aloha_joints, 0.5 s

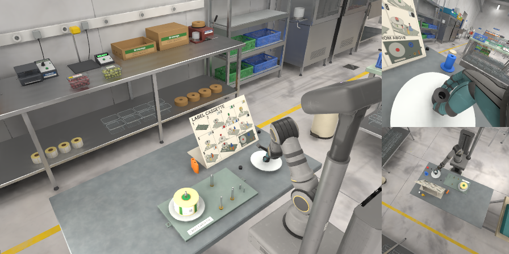R joints -3 32 -33 124 15 -11 51, 461 -241 49, 42 9 -91, 20 -98 0, 31, tips 12 18 104, 17 61 105, 4 61 105. Torso joints 579. Base. Camera -305 752 1062, 70 -46 -55, -57 -82 -4
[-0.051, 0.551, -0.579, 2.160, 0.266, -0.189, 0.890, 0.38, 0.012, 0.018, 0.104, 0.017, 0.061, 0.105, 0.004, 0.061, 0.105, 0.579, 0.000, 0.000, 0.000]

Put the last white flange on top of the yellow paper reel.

[-0.091, 0.510, -0.627, 2.166, 0.276, -0.149, 0.866, 0.19, 0.014, 0.035, 0.100, 0.018, 0.049, 0.102, 0.003, 0.055, 0.103, 0.579, 0.000, 0.000, 0.000]
